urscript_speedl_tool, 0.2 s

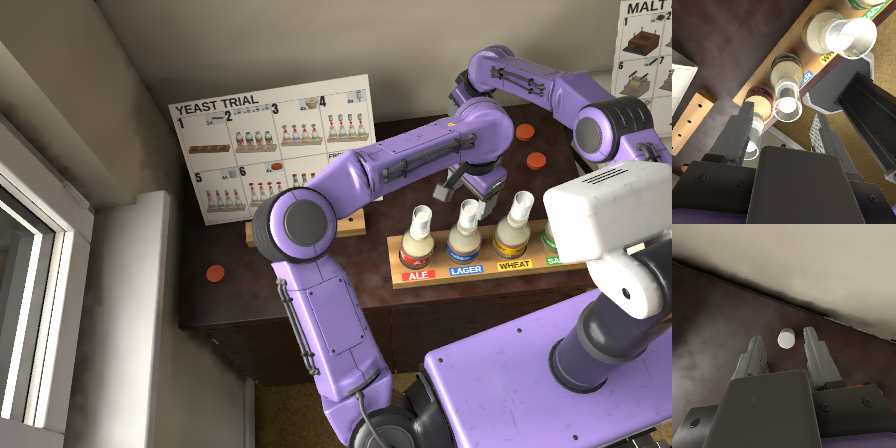R 173 1121 885, -19 94 28, 83 0 56, 44. L 141 938 536, 0 100 1, 59 0 -81, 64. Base. Camera 1193, -10 88 47, 99 11 0

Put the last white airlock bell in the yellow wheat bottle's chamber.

speedl(in_tool([-0.026, 0.005, 0.086, 0.00, 0.00, 0.00]), a=5) # right
rq_move(137) # right
speedl(in_tool([-0.074, -0.157, -0.027, 0.02, 0.02, -0.74]), a=5) # left
rq_move(81) # left
set_base([0.000, 0.000, 0.00])
